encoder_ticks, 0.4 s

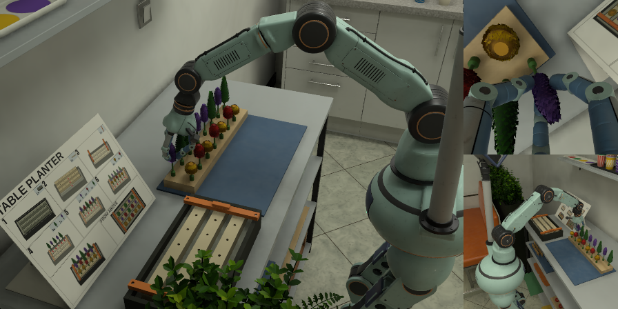R joints -11 45 73 5 42 -14, 655 148 117, 23 13 -97, 90 34 26, 21, tips 0 -17 147, 18 10 146, -15 9 147. Torso joints 309. Base. Camera 80 1215 981, 28 -76 -59, -94 -34 0
1924,2561,2879,2109,2530,1891,21,0,-17,147,18,10,146,-15,9,147,309,0,0,2048

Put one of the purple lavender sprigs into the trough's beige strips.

1923,2550,2874,2108,2546,1894,4,0,-9,143,7,4,141,-5,3,141,309,0,0,2048
